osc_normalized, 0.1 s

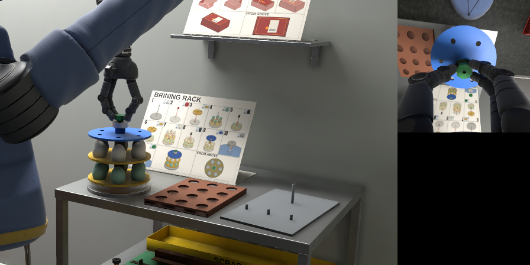R 543 226 1041, 0 2 -100, -51 86 1, 27, tips 0 -27 176, 15 20 178, -15 25 178. Base. Camera -305 -1405 1358, 56 80 -20, 82 -57 4

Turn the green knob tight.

[0.000, 0.000, 0.000, -0.001, 0.002, -0.288, 0.84, 0.000, 0.000, 0.000, 0.000, 0.000, 0.000, 0.000, 0.000, 0.000, 0.000, 0.000, 0.000]
